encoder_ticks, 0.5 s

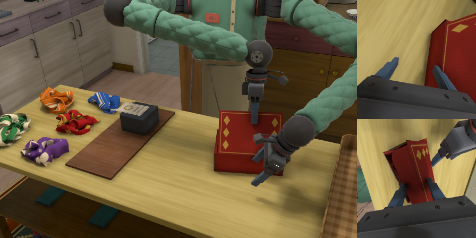R joints 102 10 -104 95 -91 75 -4, 752 182 175, 19 1 -98, 98 -2 19, 55. L joints 82 41 -93 78 -63 71 -58, 895 200 64, -14 -51 -85, -99 -1 17, 90. Torso joints 600. Base. Camera 1838 184 825, -83 -20 -52, -21 98 -4
3205,2165,865,3131,1013,2903,2002,55,2984,2516,995,2933,1326,2855,1392,90,600,0,0,2048

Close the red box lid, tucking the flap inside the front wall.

3183,2164,825,3187,917,2864,2038,55,2984,2515,995,2931,1326,2856,1391,90,599,0,0,2048
